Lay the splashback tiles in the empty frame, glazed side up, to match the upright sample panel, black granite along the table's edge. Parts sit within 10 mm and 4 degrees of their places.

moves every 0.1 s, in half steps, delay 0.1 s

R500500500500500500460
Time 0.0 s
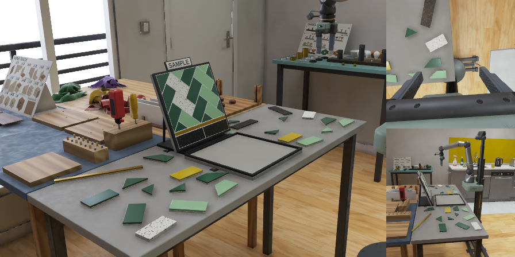C518 R647574735500600500567500574110e705501667

R494508501500502500460
R483522506500504500460
R468554509500508500479
R456594514500512500500
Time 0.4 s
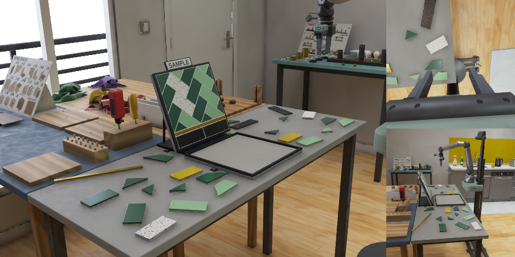C518 R645578736500600500569500573070e703501667

R445618518500514500500
R436624521500516500500
R434624521500516500500
R432624520502516502500
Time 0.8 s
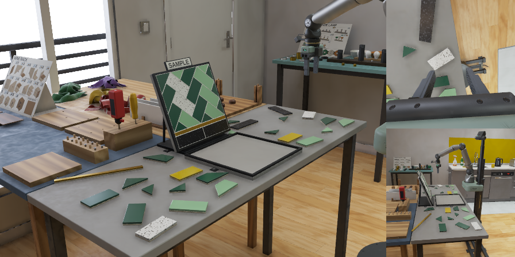C518 R632604739501600499576500565059e685507673

R430624520502516502500
R432624520502518500500e406574535
R432600520502518500500e417572528
R430562520502516502500e438562521
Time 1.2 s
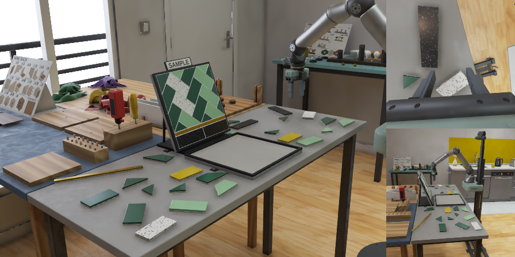C518 R618631744501600500584499554059e664522681

R436534521500516502500e453552517
R443526518500514502500
R456522514502510502500
R471516508502508502500
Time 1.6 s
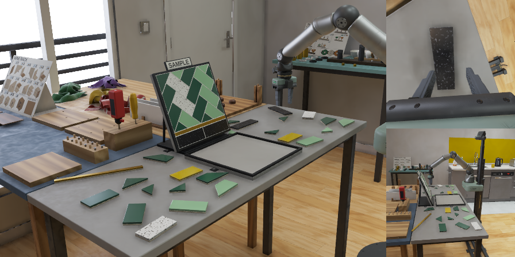C518 R604639748500600500590500544059e652534686

R483510504
hold
R498500502500500500500
hold
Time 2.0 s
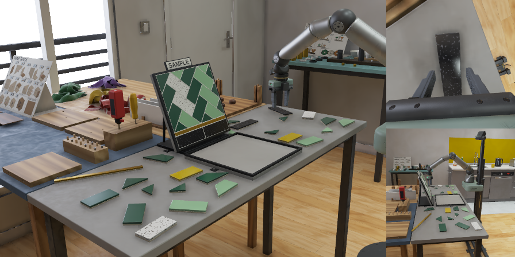C518 R601641749500600500591500542059e650537687

hold
R500508500
R500520500
R500526500
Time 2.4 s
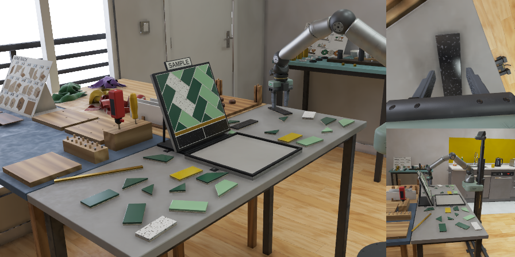C518 R601642749500600500591500542059e649538687

R500520500500502500500
R500512500
hold
hold
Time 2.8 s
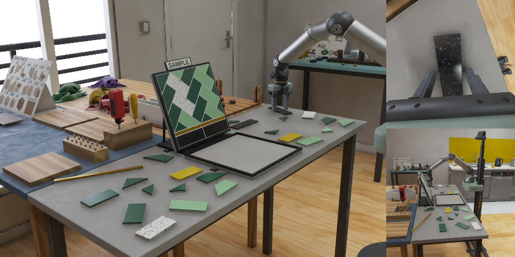C518 R601646749500600500591500541059e648540688

R500500500500500500460
R500500500500500500460
R500500500500500500460
R500500500500500500490
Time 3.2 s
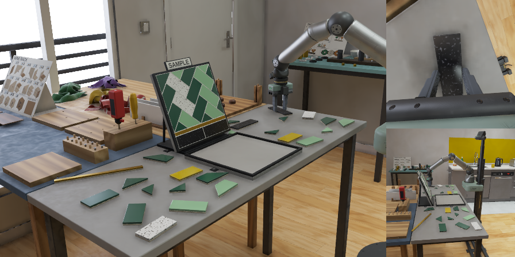C518 R601646749500600500591500541044e648540688

R500500500500500500490
R500488500500500500490
R500472500
R505460493500492500500
R515458480500482500500
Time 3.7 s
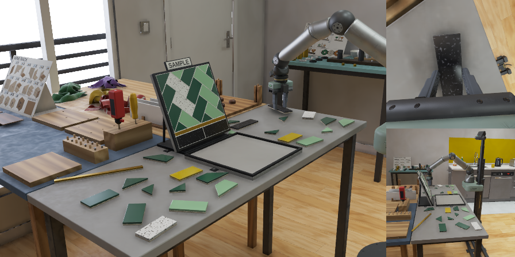C518 R601642749500600500591500542044e649539687

R528464464500468500500
R540478445500454500500
R550490433500442500500
R558494424500432500500
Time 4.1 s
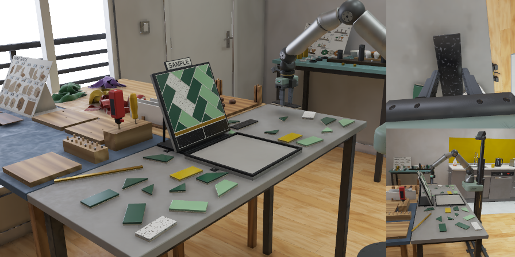C518 R607636741500600500579500561044e656529683

R560498420500430498500
R563498418498430498500
R563498418498428498500
R562498420500428500500
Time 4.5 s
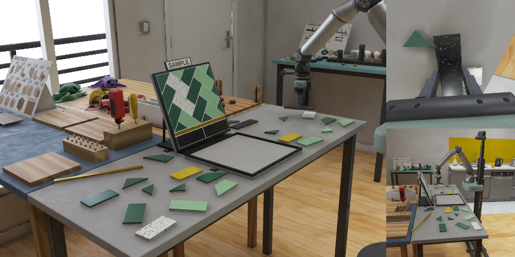C518 R622636722500600500530500595044e669517677

R560500420500430500500
R560500420498430498500
R561498418498430498500
R563498418500430500500
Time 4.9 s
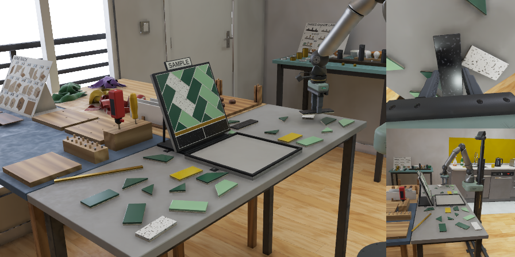C518 R635636704500600500476500597044e682508672

R558500424500434500500
R550504433498442500500
R538508449498454498500
R527510466500468500500
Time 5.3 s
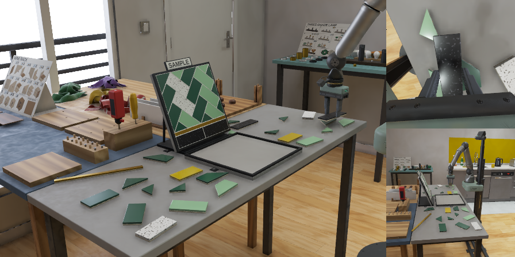C518 R647636688500600500434500575044e694503667

R515508480500484500500
R505504493500494500500
hold
hold
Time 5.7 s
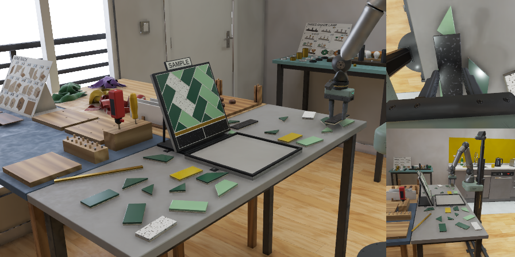C518 R650638684500600500425500567044e695503666

R500498500
B500503500
B500509500
B500518500
B500528500
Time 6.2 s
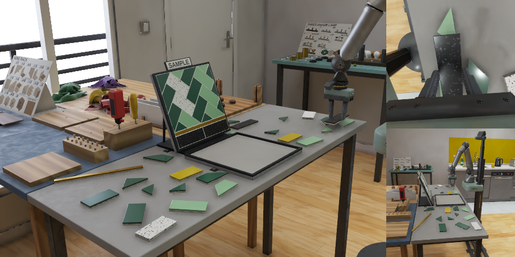C518 R649638683500600500425500567044e694503665

B500537501
B500545501
B500551500
B500556500
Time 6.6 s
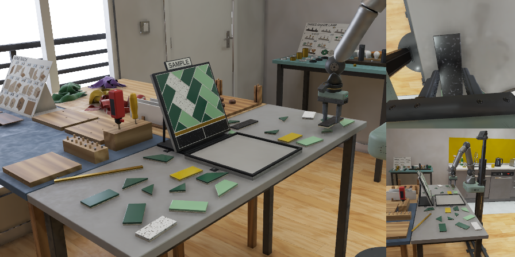C518 R639638671500600500425500567044e684503653

B500561501
B500565501
B500567500
B500568500
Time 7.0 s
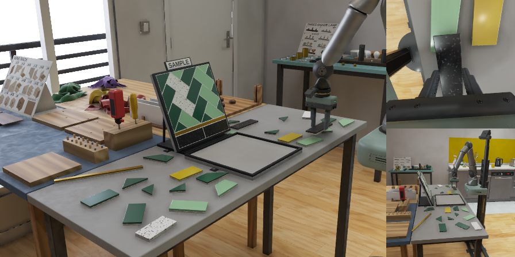C518 R621638651500600500425500566044e666503633

B501567501
B501565501
B500562501
B500558501
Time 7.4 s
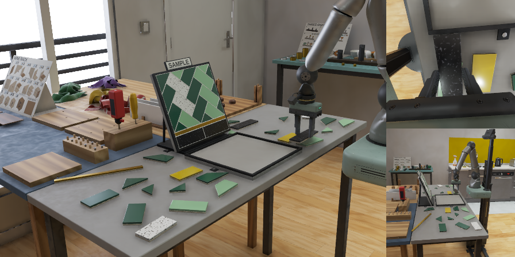C518 R600638629500600500425500566044e646503611

B500554500
B500547500
B500539500
B500531500
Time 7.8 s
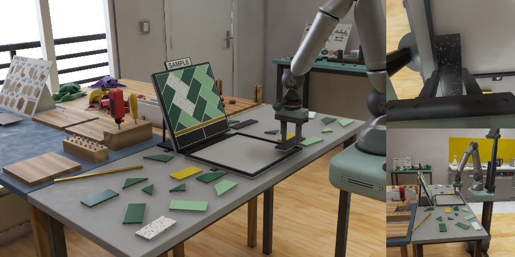C518 R585638611500600500425500566044e630503593

B501523500
B500514501
hold
hold
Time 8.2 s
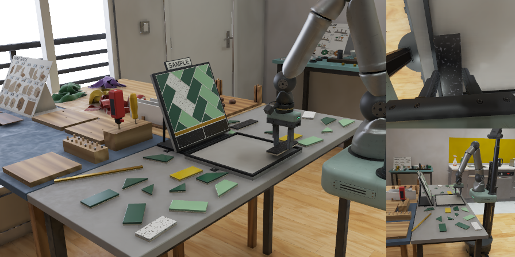C518 R577638603500600500425500566044e623503585

hold
hold
hold
hold
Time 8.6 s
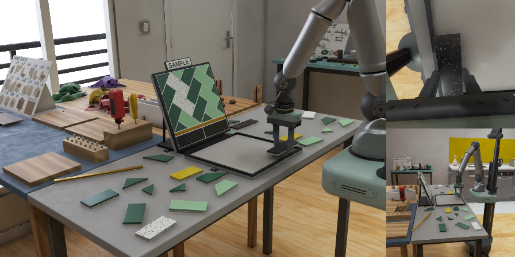C518 R578638603500600500425500566044e623503585

R496500497500502500500
R493502493
R495508495
R498512500
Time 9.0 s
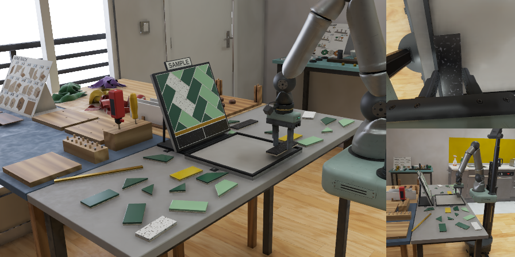C518 R577638602500600500426500567044e622503585

R500518500
R502518500
R504510501
R508504501
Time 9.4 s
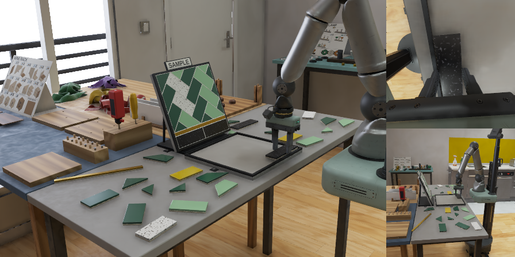C518 R576642602500600500426500567044e618504586

hold
R502498500
hold
hold
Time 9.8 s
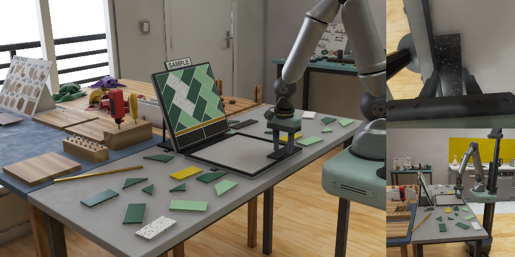C518 R577643602500600500426500567044e618504587

R500500500500500500515
hold
hold
hold
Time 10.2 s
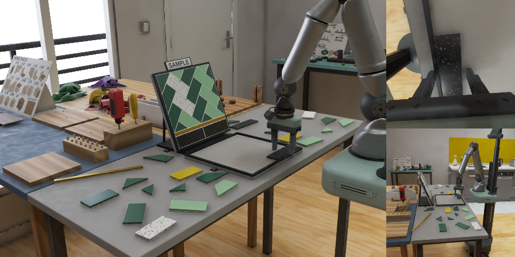C518 R578642602500600500426500567059e618504587

R500498500
R500486500
R500472502
R497470518
R490478539
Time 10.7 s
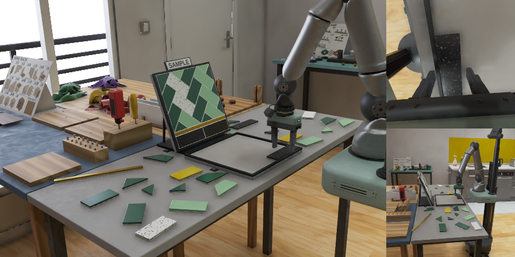C518 R578640602500600500426500567059e622503586

R482488564500502500500
R477496588
R472500605
R469502615500502500500
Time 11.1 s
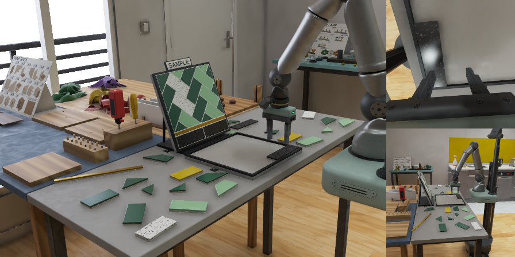C518 R574636616500600500426500567059e620504590

R468500619
R470500621
R470500619500502500500
R468500619
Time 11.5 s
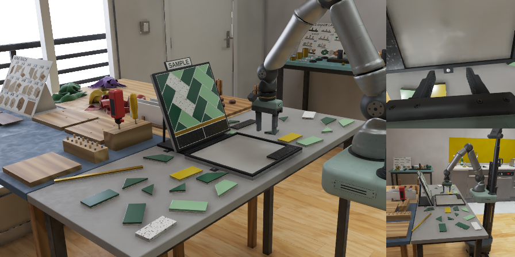C518 R567636642500600500427500568059e612510602

R468500619
R468502619502502500500e465546558
R468502619e465550558
R469506617
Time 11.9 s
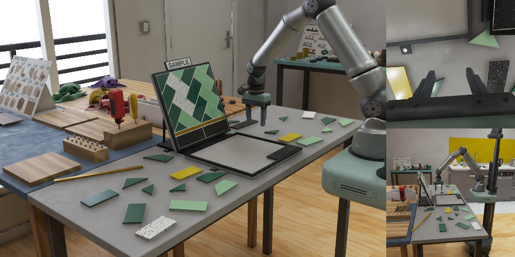C518 R560636669500600499428501569059e605519616

R474514607
R476520592
R480520566
R488516543502502500500
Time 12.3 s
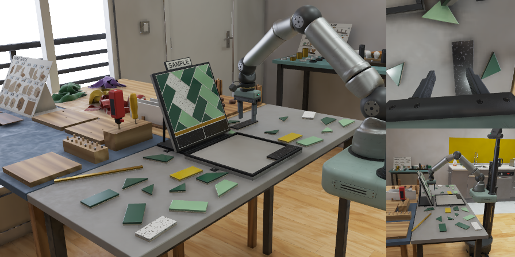C518 R554639692500600499428501569059e599532630

R495508519
R499502506
hold
hold
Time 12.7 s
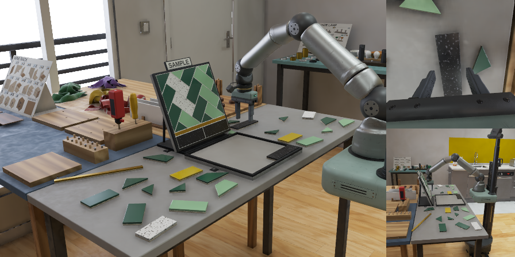C518 R553641698500600500428500570059e598537634

R500512500
R500524500
R500524500
R500516500
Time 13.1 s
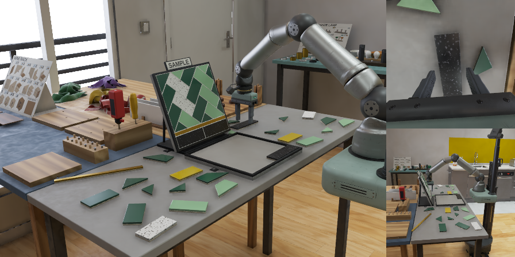C518 R553644698500600500428500570059e597538634

R500508500500500502500
hold
hold
hold
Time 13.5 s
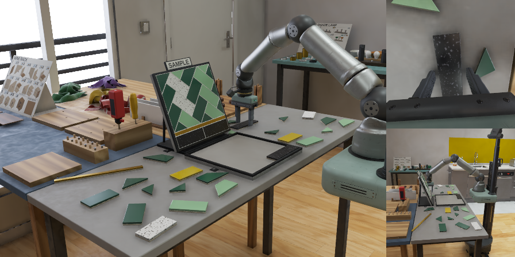C518 R553646698500600500428500570059e597539635

R500500500500500500460
R500500500500500500460
R500500500500500500460
R500500500500500500490
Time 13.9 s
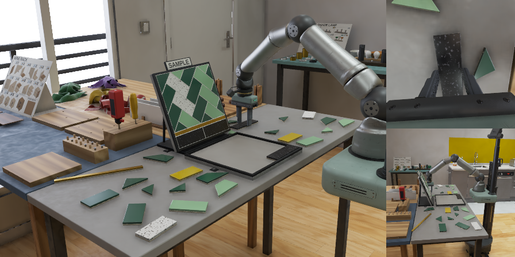C518 R553646698500600500428500570044e597539635

R500496500500500500490
R500482500500500500490
R502466498
R514458488
R528460474
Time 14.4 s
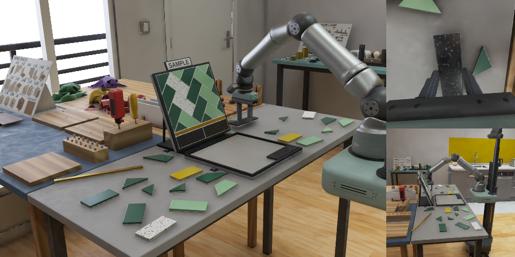C518 R553641697500600500428500570044e598537634

R549470457
R565484443498498498500
R579492431e539442453
R586496424500498500500e544442448
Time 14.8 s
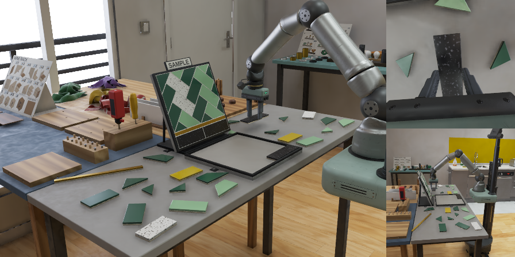C518 R565636687500600500428500569044e605526627

R589498420500498500500
R591498420
R589500420
R591498420498498500500
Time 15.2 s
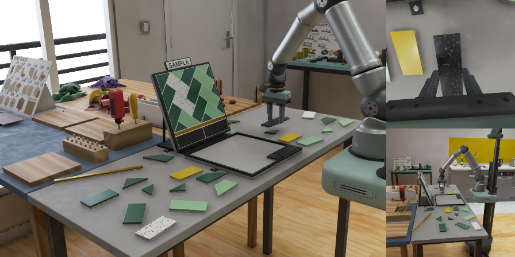C518 R585636669500600500427499569044e616514616

R591498420
R588500422
R579504429500498498500
R567506441
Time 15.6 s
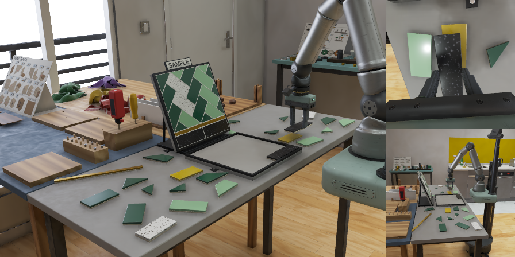C518 R605636652499600500427500568044e628505605

R549510457
R532510472
R516506486
hold
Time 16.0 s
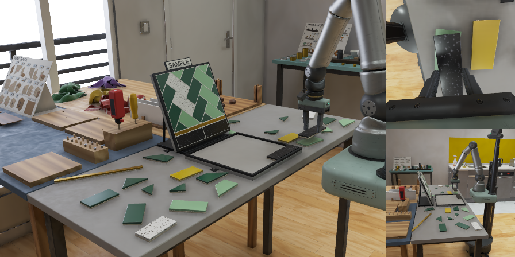C518 R614638643500600500426500567044e634503599

hold
hold
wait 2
B501502500
B501509500
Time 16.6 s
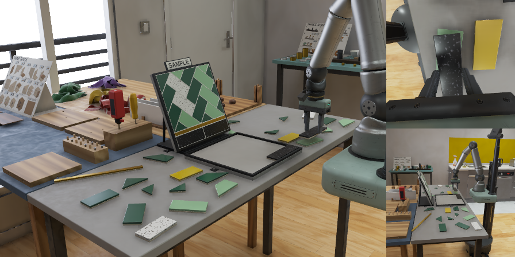C518 R614638643500600500426500567044e634503599

B500519500
B500530500
B500539500
B500547501
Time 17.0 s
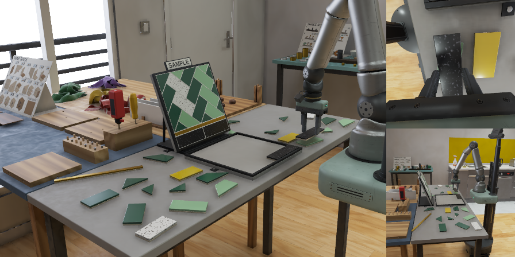C518 R609638638500600500426500567044e629503594

B501554501
B501560500
B500564500
B500566501
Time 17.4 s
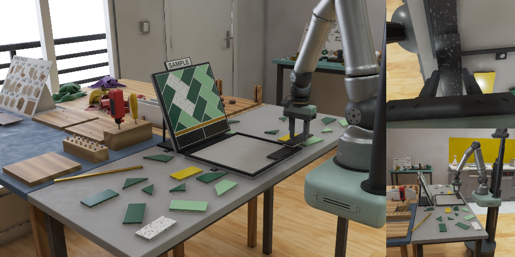C518 R593638621500600500426500567044e613503576

B501566501
B501565501
B500563500
B501559500
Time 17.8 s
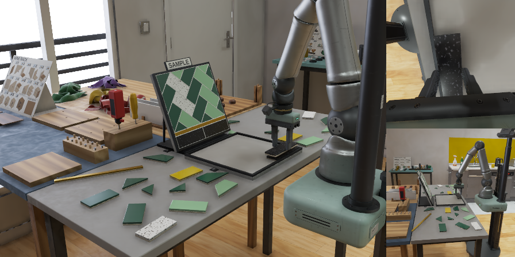C518 R573638598500600500426500567044e593503554

B501553500
B500546501
B500538501
B501529500
